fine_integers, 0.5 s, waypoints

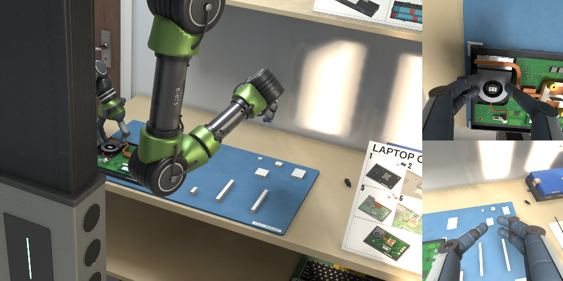R 492 -277 1121, 73 -8 -68, -8 -100 3, 15, tips 0 -17 146, 12 16 146, -12 15 147. L 485 212 894, 0 1 -100, 0 -100 -1, 41, tips 0 29 145, 12 -29 147, -12 -29 147. Base. Camera -997 -737 1854, 82 33 -47, 41 -91 7
49248,-27738,112067,28271,-924,12234,1501,0,-1660,14570,1151,1558,14636,-1151,1546,14679,48493,21180,89369,-31323,-25,-2,4112,0,2927,14520,1151,-2893,14658,-1152,-2895,14652,0,0,0

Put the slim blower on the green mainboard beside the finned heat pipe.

49252,-27745,112061,28277,-928,12235,1471,0,-1643,14597,1152,1508,14697,-1152,1580,14691,48471,21184,88572,-31406,-152,-29,2607,0,2223,14385,1152,-2308,14553,-1151,-2290,14521,37,-12,-4
